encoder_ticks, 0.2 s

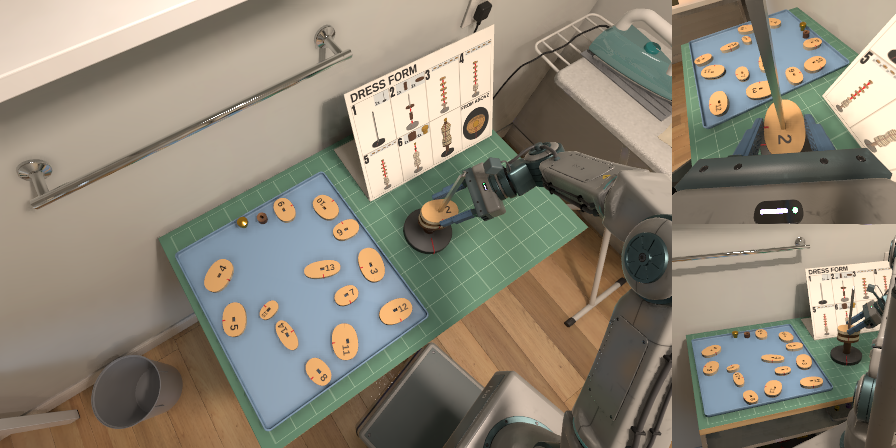R joints 52 39 0 98 -128 -71 -136, 490 -291 135, 47 61 -63, 79 -61 0, 56. Torso joints 508. Camera 432 135 893, 26 -29 -92, -74 -68 1
2645,2496,2043,3159,595,1238,502,56,508

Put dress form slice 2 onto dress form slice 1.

2645,2507,2044,3160,597,1247,492,46,508
